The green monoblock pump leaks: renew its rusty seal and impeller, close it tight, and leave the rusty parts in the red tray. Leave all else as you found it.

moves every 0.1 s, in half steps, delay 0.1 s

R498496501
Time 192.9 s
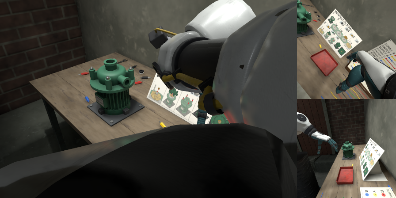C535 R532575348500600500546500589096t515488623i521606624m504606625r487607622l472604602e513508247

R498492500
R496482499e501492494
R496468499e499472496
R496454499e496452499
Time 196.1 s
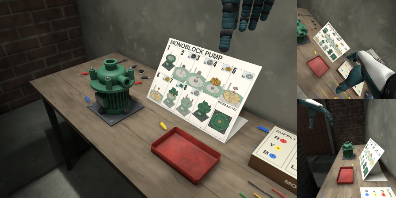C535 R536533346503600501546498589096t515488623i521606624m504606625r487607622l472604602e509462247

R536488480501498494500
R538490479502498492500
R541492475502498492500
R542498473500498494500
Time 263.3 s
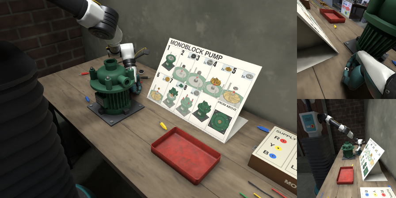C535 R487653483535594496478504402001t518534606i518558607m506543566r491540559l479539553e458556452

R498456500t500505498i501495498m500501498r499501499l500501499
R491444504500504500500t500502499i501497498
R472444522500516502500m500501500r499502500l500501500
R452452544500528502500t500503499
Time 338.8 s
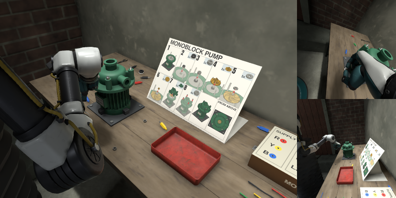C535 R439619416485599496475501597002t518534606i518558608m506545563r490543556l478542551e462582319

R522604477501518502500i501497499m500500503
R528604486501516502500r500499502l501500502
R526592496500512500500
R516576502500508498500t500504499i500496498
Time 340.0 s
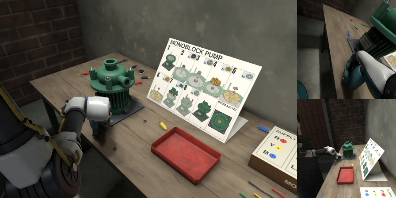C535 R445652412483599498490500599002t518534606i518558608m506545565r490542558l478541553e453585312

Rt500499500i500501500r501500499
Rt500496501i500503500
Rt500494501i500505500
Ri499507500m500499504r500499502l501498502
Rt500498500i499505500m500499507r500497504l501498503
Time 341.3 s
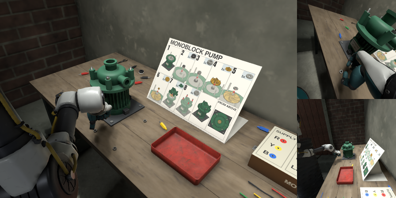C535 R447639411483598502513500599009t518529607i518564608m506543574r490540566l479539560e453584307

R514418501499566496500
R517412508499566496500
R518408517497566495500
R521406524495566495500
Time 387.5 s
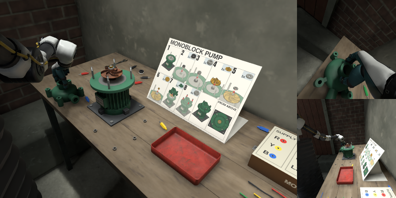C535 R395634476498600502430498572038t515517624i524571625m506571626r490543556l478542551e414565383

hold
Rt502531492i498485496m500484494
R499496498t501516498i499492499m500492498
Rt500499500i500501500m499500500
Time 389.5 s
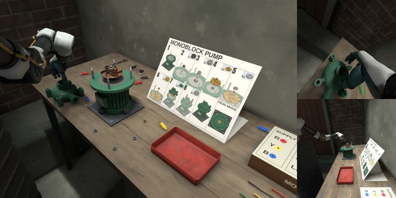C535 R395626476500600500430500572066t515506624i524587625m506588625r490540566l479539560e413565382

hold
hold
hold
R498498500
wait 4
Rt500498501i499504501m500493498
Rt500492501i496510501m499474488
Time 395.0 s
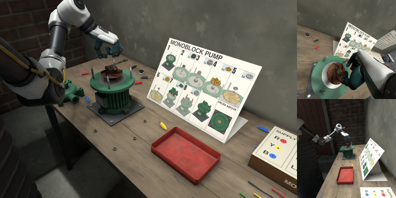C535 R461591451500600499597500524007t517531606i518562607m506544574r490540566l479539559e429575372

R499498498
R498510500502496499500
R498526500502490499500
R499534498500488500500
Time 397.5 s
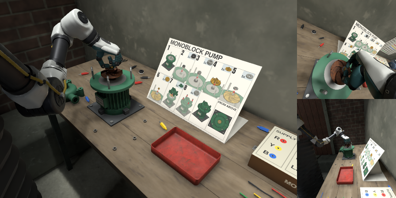C535 R461601451500600500593500538001t518534606i518557608m506544570r490540562l479539556e430579366

R498498500500462500500m500500497r500500497l500500498
R498498500500462500500
R498498500502462499500m500500497r500501497l500501498
R498498500502462499500
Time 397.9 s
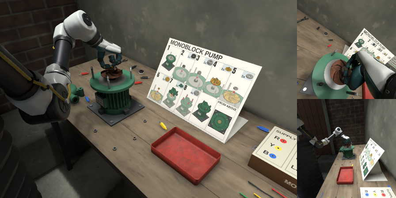C535 R461601451500600500579500561001t518534606i518557608m507544567r490540559l479539554e434581362

R496498499500460500500t502517490m500500497l500501498
R498498500500460500500
R498498500500458500500m500501498r499501499l500501499
R496498499500452500500
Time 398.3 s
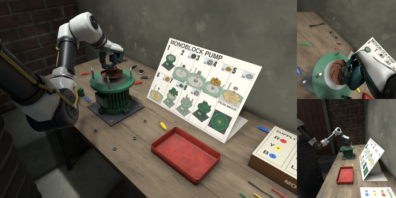C535 R461601451500600501558499582001t518534606i518557608m507544563r490541557l479540552e440582357

R496498499500446500500
R496498499500440500500r500502499l500501500
R496498499500436500500
R496498499500434500500
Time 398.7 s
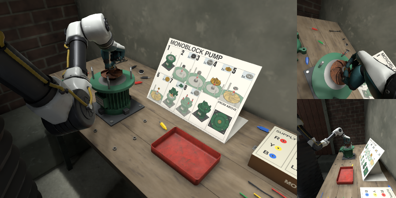C535 R461601452500600500521500598002t518534606i518557608m507545562r490542556l478542551e451581353

R496498499500434500500
R496498499500436500500
R496498499500444500500
R496498499500456500500
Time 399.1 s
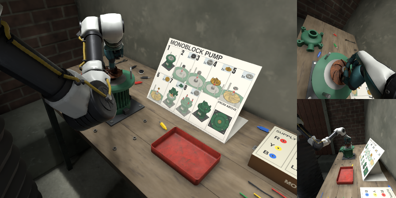C535 R461601452501600501474500596002t518534606i518557608m507545562r490543556l478542551e464576352

R496498499500468500500
R497498497500482500500
hold
hold
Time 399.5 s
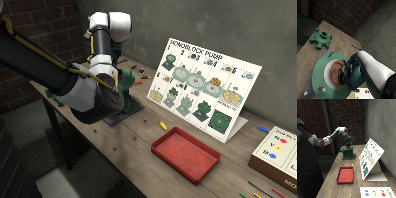C535 R461601452500600501455500589002t518534606i518557608m507545562r490543556l478542551e469572354

R499496498500500500500
hold
hold
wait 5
Rt502516491
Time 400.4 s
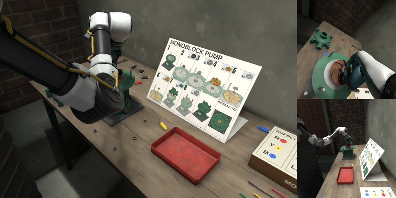C535 R461601452500600501455500589002t518534606i519557608m507545562r490543556l478542551e469572354

Rt501508496i502491495
Rt500499500i500500501
Rt500497501i500502500
Rt500495501i499505500
Rt500495500i499507499m500499503r500498502l500499502
Rt500498499m500499506r500499504l500499503
Rt500500499m500500507r500497504l501498505
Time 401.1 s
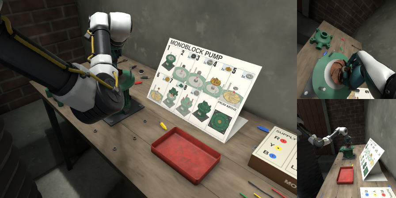C535 R461601452500600500455500589010t518529607i518563608m507544564r490542557l478541552e469572354

Rt500501500i500500499m500500506r500499505l500499503
R498496500500514500500i500499500m500500506r500500504l500500503
R497498497500538500500r500500504l500500502
R497500497500558500500r500500502
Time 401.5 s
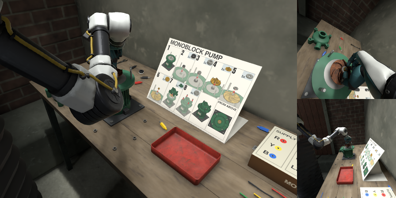C535 R461601452500600500462500592009t518529606i518564608m507544573r490541563l478540557e468573354

R497498497500570500500r500500502l501500501
R497496497500578500500r500500502l501500501
R497496497500584500500
R499498498500586498500l500499501
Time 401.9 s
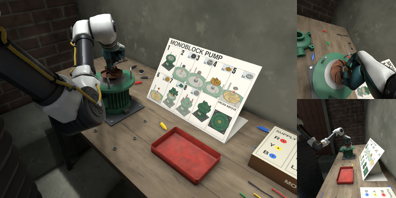C535 R461601451499600500513500599009t518530607i518564608m507544574r490540566l479540558e458579352

R499498498500588498500
R497498497499584498500
R497496497498580500500
R497496497500572500500
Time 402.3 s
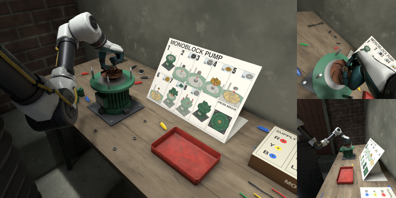C535 R461601451500600500569500572009t518530607i518564608m507544574r490540566l478539559e440582357

R499496498500564498500
R499498498499544498500
R498496500498520500500
R499496498
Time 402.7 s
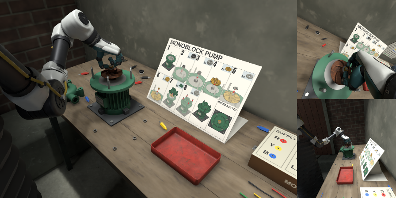C535 R461602451500600501591500541009t518530607i518564608m507544574r490540566l478539559e431580364

hold
hold
hold
hold
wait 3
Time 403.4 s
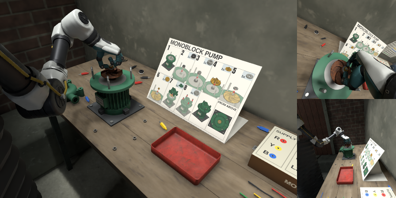C535 R461601451500600500592500540009t518530607i518564608m507544574r490540566l478539559e431579365

hold
Rt500505500i501495500
R498498500
R498498500500496500500i501495500
R499496498500488498500t500499499i500499499
R499496498500468498500t500502498i500497498m500500499r500500499l501500499
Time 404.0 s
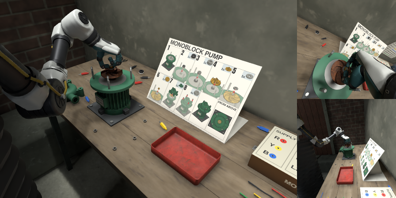C535 R461601451500600500591500542003t517533607i519559608m507544574r490540566l478539559e431579365

R498498500500446500500m500500497r500500497l501500498
R500498500500418502500t501503498i501496498l501500497
R500496500500394500500t501504498i501495498m500500497r500500497
R500496500500386500500t500504499m500500497r500500497l500500498
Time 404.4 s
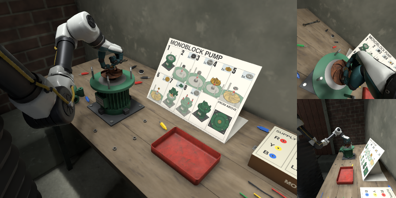C535 R461602451500600500562500579002t518534605i519558607m507544571r490540563l479539557e438582359

R498496500500388500500t499505498i501495498m500500497r500500497l500501498
R498498500500392500500t499506498i501494498m500500497
R498498500500392502500t499507497i501493497m500500497r500501498l500501498
R496498499500394502500t500508497i501492497r500501498
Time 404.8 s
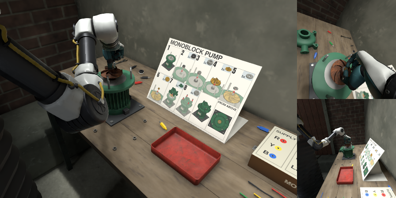C535 R461601452502600500485501599002t518534606i519558607m507544567r490540560l479540554e460578352

R498498500500394502500i501491496m500501498r500501498l500501498
R498498500500402502500t500509496m500501498r500501498
R498498500500418502500
R498498500500450502500t500506497i501494497
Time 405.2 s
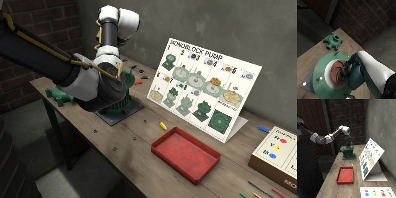C535 R461601452501600500423501564002t518534606i518558608m507545564r490542558l478541552e470568360

R498498500500502502500t500501500i500499500m500500501r500500501
R500500498500550500500t500498500i500502500l500500501
R501500496500582500500t500496500i500504500
R499500496500600500500t500495501i499505500
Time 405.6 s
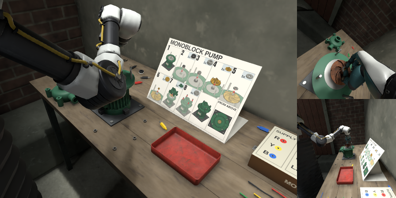C535 R461601452501600500429500571004t518533606i518559608m507545565r490542558l478541553e470568361

R499496498500608500500t500498500
R499496498502608500500i499503500m500499501r500499500
R499496498502610500500m500499504r500498503l501498503
R497498497500610498500t499501500i500499500m500499509r500499506l500499504
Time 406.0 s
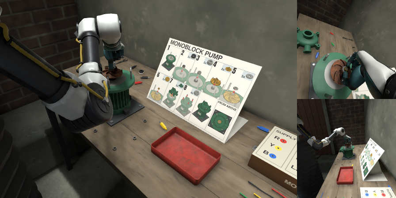C535 R461602451499600500498500600009t518530606i518564608m507544566r490541559l478541553e462577352

R496498499499614498500t500505500i501495500r500500507l501498506
R497498497499618498500t500505500
R497496497500604498500t500504500i501495500
R497496497500582498500t500499499i500499499
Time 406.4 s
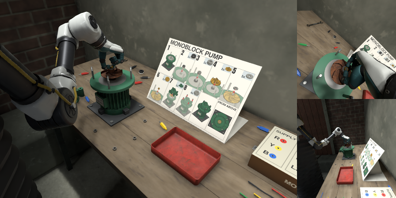C535 R461602451499600500572500570003t518533607i518560608m507543574r490540566l479539559e440582358

R499496498499536498500t500502498i500496497m500500498r500500498l500501498
R498496500499482498500t501506496i501493495m500500497r500500497l500500497
R500496500498436500500t501507496i502493496m500500497
R500496500500404500500t501509496i501492497m500500497r500500497l501500497
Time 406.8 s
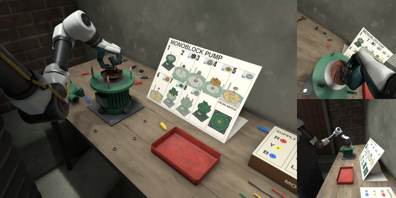C535 R461602451500600500579500561002t518534606i519558606m507544572r491540564l479539557e434581362

R500496500500390500500t501508497i501493498m500500497r499500497
R498498500500388500500t501509496i501492497m500500497l501501498
R498498500500390500500m500500497r500500497l500500498
R496498499500390500500t501510495i502491496m500500497l500500498
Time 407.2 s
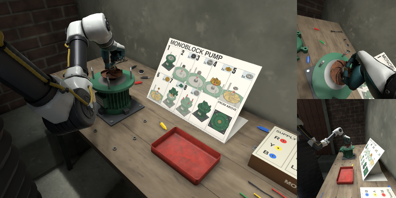C535 R461601452501600500513500599002t518534606i518558607m507544568r490540561l479540555e452581353

R496498499500392502500m500500497r500501497l500500498
R496498499500394502500
R496500499500398502500m500501497r500501498l500501499
R496498499500412502500
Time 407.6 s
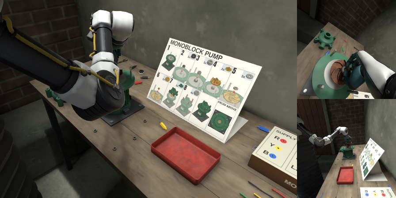C535 R461601452501600500439500580002t518534606i520558607m507544565r490541558l479540552e469571356

R496498499500432502500t501508496i501493497r500501499
R497498497500480500500t500503499i500497499m500500501
R499500498500532500500t500499500i500501500m500499502r500500501l500499500
R501500496500572500500t500497501i499503500r500499501
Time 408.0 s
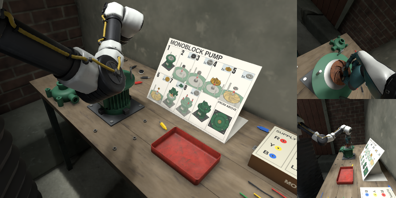C535 R461601452500600500418500557002t518534606i520557608m507544564r490542557l479540552e469566364

R501500496500594500500t500495501i499505500
R499498498500604500500t500496500i500504500
R497496497502608500500t500499499
R497494497502610500500i500502500m500500502r500500502l501500502
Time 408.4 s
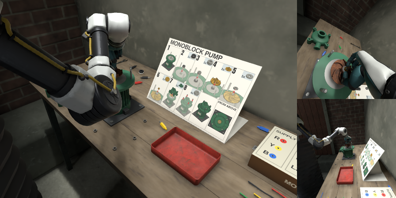C535 R461602452500600499471501596009t518529607i519562608m507544565r490541558l478539552e467573354

R499496498500610498500i499501500m500500505l501500503
R498496500500612498500t500505500i499495500m499500509r500499508l500500507
R499496498500616498500i499495500l500500506
R497496497500612498500i500495500
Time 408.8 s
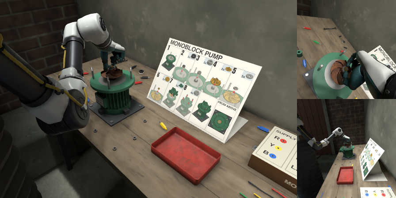C535 R461602451499600500548500588005t518532606i518561608m506543572r491540563l479539557e448582354

R497494497500592498500t500499500i500499500
R496494499499566498500t501502498i501496498m500500499r500501499l500500499
R499496498499536498500t501505497i502493496m500500497r500500497l500500497
Rt501507496i502492495l501500497
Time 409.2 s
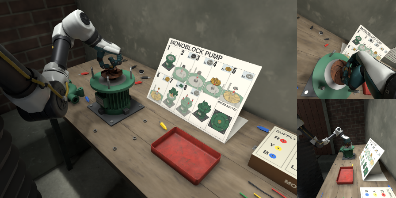C535 R461601451500600500589500545002t518534606i519558607m506543573r491540566l479539559e433580363

Ri501493496m500500497r500500497
Rt500508497i501491496m500500497r500500497l501501498
R499496498500492500500m500500497l500500498
R499496498500470500500m500500497r499500497l500500498
